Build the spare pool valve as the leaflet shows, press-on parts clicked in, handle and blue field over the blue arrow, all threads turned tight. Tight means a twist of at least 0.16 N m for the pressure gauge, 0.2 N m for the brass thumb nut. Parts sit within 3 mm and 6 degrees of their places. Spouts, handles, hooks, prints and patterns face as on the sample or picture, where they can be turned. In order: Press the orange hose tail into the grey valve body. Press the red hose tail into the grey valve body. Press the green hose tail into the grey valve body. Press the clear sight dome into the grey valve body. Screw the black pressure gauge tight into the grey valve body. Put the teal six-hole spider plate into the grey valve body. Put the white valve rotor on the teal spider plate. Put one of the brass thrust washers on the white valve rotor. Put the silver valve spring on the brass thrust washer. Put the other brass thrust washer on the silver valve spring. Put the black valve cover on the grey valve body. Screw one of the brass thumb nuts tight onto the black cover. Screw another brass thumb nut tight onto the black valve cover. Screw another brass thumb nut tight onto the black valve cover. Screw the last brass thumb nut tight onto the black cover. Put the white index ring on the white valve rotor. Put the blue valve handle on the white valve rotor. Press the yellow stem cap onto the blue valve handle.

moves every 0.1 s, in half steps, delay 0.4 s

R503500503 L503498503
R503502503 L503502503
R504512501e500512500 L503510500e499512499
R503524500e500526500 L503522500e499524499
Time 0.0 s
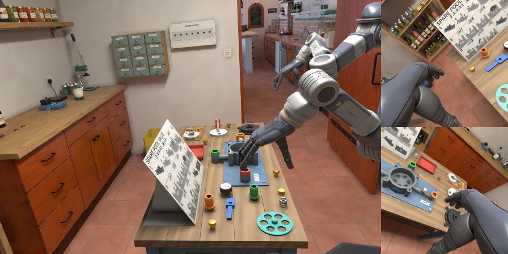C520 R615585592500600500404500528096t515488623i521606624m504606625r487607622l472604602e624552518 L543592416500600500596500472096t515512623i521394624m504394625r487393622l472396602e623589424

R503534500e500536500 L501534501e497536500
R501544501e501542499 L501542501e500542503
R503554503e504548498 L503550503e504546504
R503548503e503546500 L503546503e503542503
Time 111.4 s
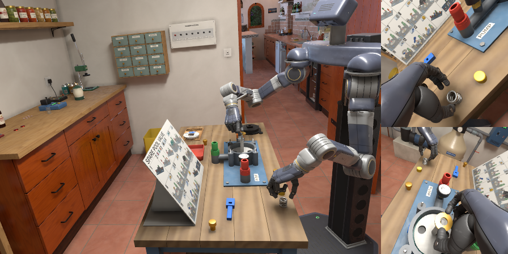C520 R550631564528596492471501404019t517523607i517569608m506545563r490543556l478542551e584611651 L571654468499600500593501463037t515479624i524427626m506427626r490460566l478461559e651643489

R503520500501500501500
R503522500
R503522500
R501522501
R501524501
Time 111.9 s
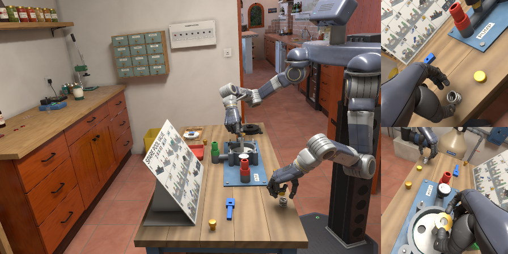C520 R550633564528596493471502404019t517523607i517569608m506545563r490543556l478542551e584612650 L571654468499600500593501463037t515479624i524427626m506427626r490460566l478461559e651643489

R501524501
R501522501
R503522500t499507497i502491497
R503524500
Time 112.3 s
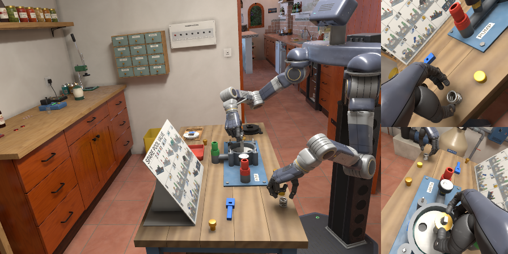C520 R550639564528596494471502404019t517523607i517569608m506545563r490543556l478542551e586615650 L571654468499600500593501463037t515479624i524427626m506427626r490460566l478461559e651643489

R501524501e504504501
R501522501
R501522501
R503522500
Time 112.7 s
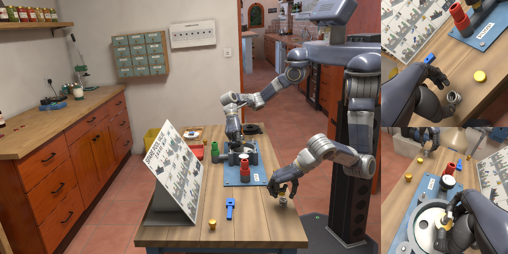C520 R550644564528596493471502404019t517523607i517569608m506545563r490543556l478542551e588618649 L571654468499600500593501463037t515479624i524427626m506427626r490460566l478461559e651643489

R503522500
R501520501
R500512500
hold
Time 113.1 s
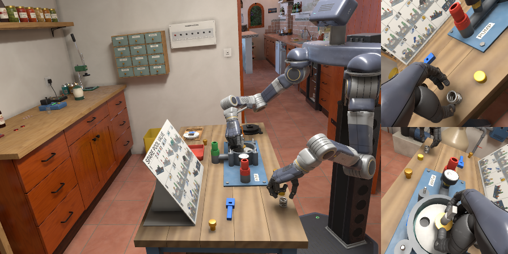C520 R550649564528596493471502404019t516523607i518569608m506545563r490543556l478542551e590619649 L571654468499600500593501463037t515479624i524427626m506427626r490460566l478461559e650643489

hold
hold
L504512501
L504524501
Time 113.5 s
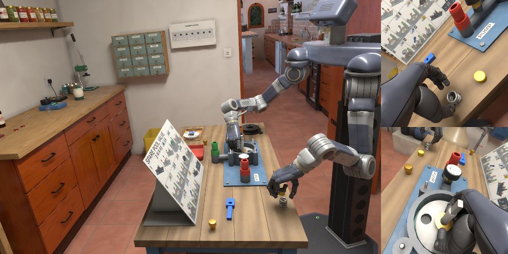C520 R550653564528596493471502404019t516523607i518569608m506545563r490543556l478542551e591621649 L571654468499600500593501463037t515479624i524427626m506427626r490460566l478461559e650643489

L503526503
L501522501
L503514500
hold
